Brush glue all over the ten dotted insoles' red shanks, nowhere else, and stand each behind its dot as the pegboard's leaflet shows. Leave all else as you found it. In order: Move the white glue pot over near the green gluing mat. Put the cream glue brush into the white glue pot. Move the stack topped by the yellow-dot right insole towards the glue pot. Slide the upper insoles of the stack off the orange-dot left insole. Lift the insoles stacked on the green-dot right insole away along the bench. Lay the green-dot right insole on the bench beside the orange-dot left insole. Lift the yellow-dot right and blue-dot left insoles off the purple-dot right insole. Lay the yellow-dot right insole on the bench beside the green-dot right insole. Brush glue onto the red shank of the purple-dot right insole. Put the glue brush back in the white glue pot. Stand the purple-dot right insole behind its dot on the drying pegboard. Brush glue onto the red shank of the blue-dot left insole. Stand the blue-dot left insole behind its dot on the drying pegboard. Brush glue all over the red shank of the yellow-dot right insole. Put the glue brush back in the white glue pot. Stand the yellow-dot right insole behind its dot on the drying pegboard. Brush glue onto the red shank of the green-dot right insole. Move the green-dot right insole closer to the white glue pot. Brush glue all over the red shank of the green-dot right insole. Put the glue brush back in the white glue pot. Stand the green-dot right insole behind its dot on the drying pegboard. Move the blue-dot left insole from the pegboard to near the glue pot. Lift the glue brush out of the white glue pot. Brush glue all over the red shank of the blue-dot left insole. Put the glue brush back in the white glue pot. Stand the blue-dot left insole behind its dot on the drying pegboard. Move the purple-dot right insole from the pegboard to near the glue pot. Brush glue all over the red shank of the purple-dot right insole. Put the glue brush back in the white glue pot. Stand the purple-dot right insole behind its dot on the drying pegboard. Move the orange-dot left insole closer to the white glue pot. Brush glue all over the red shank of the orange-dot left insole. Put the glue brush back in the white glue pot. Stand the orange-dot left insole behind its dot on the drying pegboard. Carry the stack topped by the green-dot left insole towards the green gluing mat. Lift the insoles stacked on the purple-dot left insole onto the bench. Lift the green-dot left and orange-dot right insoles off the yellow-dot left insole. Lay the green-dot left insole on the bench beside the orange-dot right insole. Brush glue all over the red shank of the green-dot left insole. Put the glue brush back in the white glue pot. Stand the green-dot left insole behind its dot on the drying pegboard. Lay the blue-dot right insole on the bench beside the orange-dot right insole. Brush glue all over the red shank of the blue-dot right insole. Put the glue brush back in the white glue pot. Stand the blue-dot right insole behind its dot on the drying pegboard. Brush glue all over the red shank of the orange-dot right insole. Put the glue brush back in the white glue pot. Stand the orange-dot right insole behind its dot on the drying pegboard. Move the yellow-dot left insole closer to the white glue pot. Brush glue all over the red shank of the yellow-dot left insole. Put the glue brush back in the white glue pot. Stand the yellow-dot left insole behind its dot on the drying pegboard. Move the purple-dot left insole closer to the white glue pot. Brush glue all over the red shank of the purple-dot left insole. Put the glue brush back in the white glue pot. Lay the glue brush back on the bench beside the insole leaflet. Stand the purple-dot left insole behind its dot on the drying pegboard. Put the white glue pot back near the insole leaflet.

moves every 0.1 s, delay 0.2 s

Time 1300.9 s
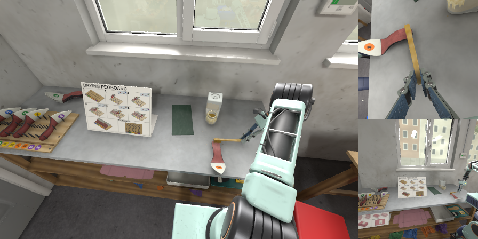C549 R599686371447583483505523597013e586576332 E506549

R498488470503500499500
R498492463
R498499476
R499503496
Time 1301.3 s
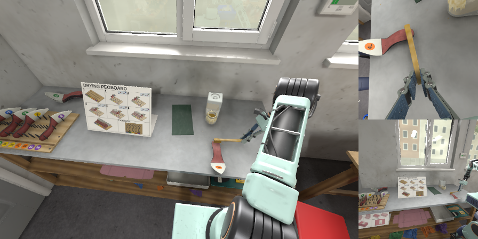C549 R599683367448584486505519598013e585568330 E506549

R501505511497499500500
R502505518497500500500
R502505520497500499500
R501504519498500499500
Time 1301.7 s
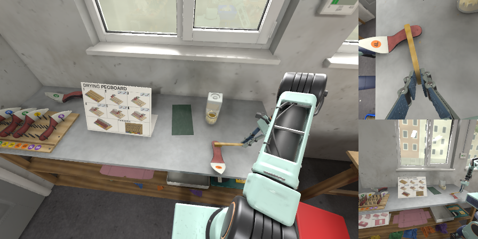C549 R598684362448584485504520598013e585566329 E506549

R501504519500500499500
R501504518502500499500
R500498505503500499500
R498491486503500500500
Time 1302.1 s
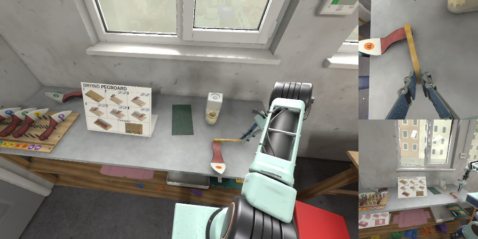C549 R599685370449584482504524597013e585575332 E506549

R498489470503500500500
R498493463e496469491
R498498476e496485496
R499503496
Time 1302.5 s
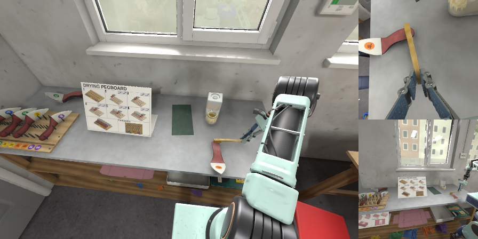C549 R598683366450585486504519598013e584567330 E506549

R501505512497500500500
R502505518497500499500
R501504519498500499500
R501504519498500499500
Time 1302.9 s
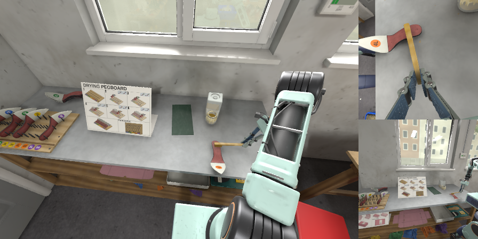C549 R598684362450585485504520598013e583566330 E506549

R502504520
R502504519502500499500
R501499504
R499491485503500500500
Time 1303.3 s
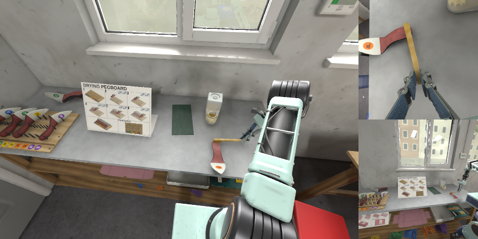C549 R599685371451585481504524597013e583574332 E506549

R497489470503500500500
R497492463
R498498475
R500503496
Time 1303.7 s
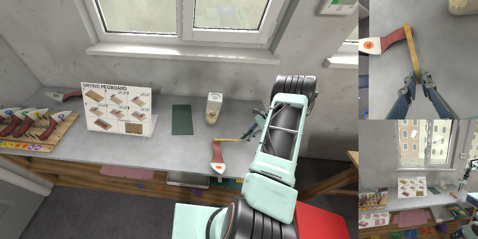C549 R598683367452586486504519598013e583566330 E506549

R501506511497499500500
R501505518497500499500
R501504520498500499500
R501504519498500499500
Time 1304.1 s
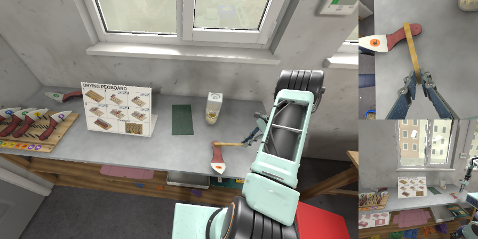C549 R598684362452586484504520598013e583565330 E506549

R502505520
R502504519502500499500
R500498504504500499500
R498490485
